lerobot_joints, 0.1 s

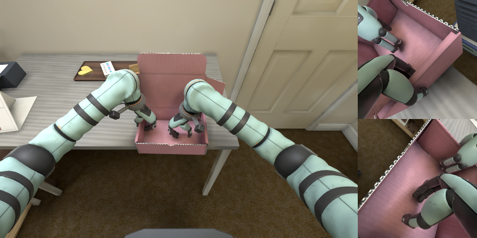R joints 57 21 -42 89 89 -107 14, 476 -14 822, -6 -29 -96, 19 94 -30, 35, tips 13 15 104, 18 63 105, 3 63 105. L joints 55 32 -36 87 102 -116 -8, 505 133 828, 3 37 -93, 6 93 38, 5, tips 14 -30 102, 17 -48 102, 3 -49 102. Torso joints 218. Base. Head 0 43. Camera 151 1 1334, 62 0 -79, 0 -100 0
{"right_j1.pos": 56.5, "right_j2.pos": 20.8, "right_j3.pos": -41.8, "right_j4.pos": 88.5, "right_j5.pos": 89.4, "right_j6.pos": -106.8, "right_j7.pos": 14.0, "right_grip.pos": 43, "right_thumb_x.pos": 12.6, "right_thumb_y.pos": 15.4, "right_thumb_z.pos": 104.1, "right_index_x.pos": 17.6, "right_index_y.pos": 62.8, "right_index_z.pos": 105.4, "right_middle_x.pos": 3.1, "right_middle_y.pos": 63.1, "right_middle_z.pos": 105.0, "left_j1.pos": 54.8, "left_j2.pos": 32.0, "left_j3.pos": -36.1, "left_j4.pos": 87.3, "left_j5.pos": 101.8, "left_j6.pos": -115.7, "left_j7.pos": -7.6, "left_grip.pos": 7, "left_thumb_x.pos": 13.7, "left_thumb_y.pos": -30.3, "left_thumb_z.pos": 102.3, "left_index_x.pos": 16.6, "left_index_y.pos": -47.8, "left_index_z.pos": 102.5, "left_middle_x.pos": 3.5, "left_middle_y.pos": -49.0, "left_middle_z.pos": 102.5, "t1.pos": 217.8, "forward.pos": 0.0, "left.pos": 0.0, "turn_left.pos": 0.0, "pan.pos": -0.1, "tilt.pos": 43.1}

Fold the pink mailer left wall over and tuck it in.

{"right_j1.pos": 56.4, "right_j2.pos": 20.5, "right_j3.pos": -42.4, "right_j4.pos": 87.7, "right_j5.pos": 88.9, "right_j6.pos": -106.9, "right_j7.pos": 13.6, "right_grip.pos": 52, "right_thumb_x.pos": 12.5, "right_thumb_y.pos": 15.4, "right_thumb_z.pos": 104.1, "right_index_x.pos": 19.3, "right_index_y.pos": 76.5, "right_index_z.pos": 106.1, "right_middle_x.pos": 3.1, "right_middle_y.pos": 63.1, "right_middle_z.pos": 105.0, "left_j1.pos": 54.8, "left_j2.pos": 31.4, "left_j3.pos": -36.7, "left_j4.pos": 86.2, "left_j5.pos": 100.9, "left_j6.pos": -115.7, "left_j7.pos": -7.9, "left_grip.pos": 0, "left_thumb_x.pos": 17.7, "left_thumb_y.pos": -60.3, "left_thumb_z.pos": 86.3, "left_index_x.pos": 16.6, "left_index_y.pos": -31.8, "left_index_z.pos": 95.5, "left_middle_x.pos": 3.4, "left_middle_y.pos": -42.4, "left_middle_z.pos": 100.4, "t1.pos": 216.7, "forward.pos": 0.1, "left.pos": -0.1, "turn_left.pos": 0.0, "pan.pos": -0.1, "tilt.pos": 43.2}
